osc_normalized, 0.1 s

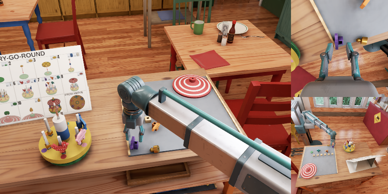R 460 -581 923, 0 0 -100, -94 34 0, 37. Base. Camera 526 73 1649, -13 -77 -63, -98 18 -1

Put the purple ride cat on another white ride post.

[0.000, 0.000, -0.041, 0.000, 0.000, 0.000, 0.23, 0.000, 0.000, 0.000]
